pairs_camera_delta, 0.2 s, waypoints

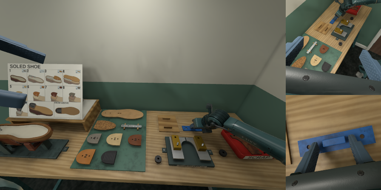R 319 186 643, 3 43 90, 100 1 -3, 58. L -188 -35 179, 72 25 65, 35 68 -64, 110. Base. Camera 532, 0 -84 -54

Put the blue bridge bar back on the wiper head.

R: position x=+0 y=+4 z=+7 rotation rx=+0.1 ry=+0.0 rz=+0.0 | L: position x=+0 y=+0 z=+0 | base forward=+0 left=+0 turn_left=+0.0
